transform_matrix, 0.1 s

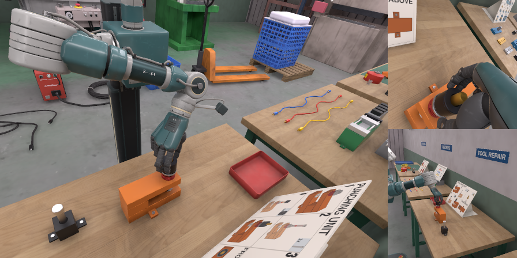R 497 -83 153, 0 -1 -100, 50 -86 1, 49, tips 15 15 124, 24 79 126, 6 79 125, -10 40 66, -21 39 59. Base. Camera 832 -311 593, -60 52 -61, 57 81 14
matrix: 0.864 0.503 0.000 0.497 0.503 -0.864 -0.010 -0.083 -0.005 0.009 -1.000 0.153; gripper: 0.049; thumb: 0.015 0.015 0.124; index: 0.024 0.079 0.126; middle: 0.006 0.079 0.125; ring: -0.010 0.040 0.066; little: -0.021 0.039 0.059
base: 0.000 0.000 0.000

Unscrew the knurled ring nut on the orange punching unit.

matrix: 0.947 0.321 -0.013 0.496 0.320 -0.947 -0.017 -0.082 -0.018 0.012 -1.000 0.154; gripper: 0.038; thumb: 0.015 0.023 0.124; index: 0.024 0.074 0.126; middle: 0.006 0.071 0.125
